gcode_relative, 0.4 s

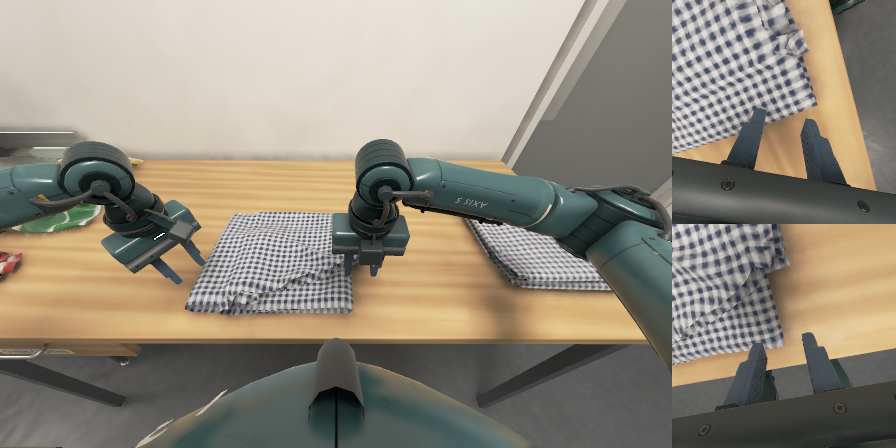R 369 -45 928, 7 4 -100, 0 -100 -4, 36. L 373 279 924, 5 -5 -100, -81 58 -7, 36. Base. Head 0 43. Camera 112 0 1280, 73 0 -68, 0 -100 0

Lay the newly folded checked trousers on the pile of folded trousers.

T1 G91 G1 X-4.7 Y11.7 Z-9.8 A0.4 B1.3 C0.0 S36.2
T2 G91 G1 X-6.9 Y2.6 Z-9.6 A-0.1 B-0.1 C-16.5 S36.1
